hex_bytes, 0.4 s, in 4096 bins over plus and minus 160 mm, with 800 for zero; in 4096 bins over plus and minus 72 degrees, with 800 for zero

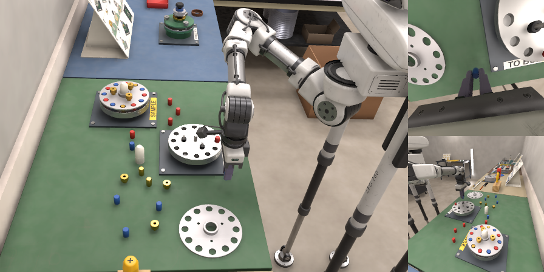R 133 816 793, 0 100 0, -7 0 100, 15. Base. Camera 1729, 5 65 76, 100 -8 0

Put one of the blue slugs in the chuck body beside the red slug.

89EBD46077FF7FB96AFF0800800800
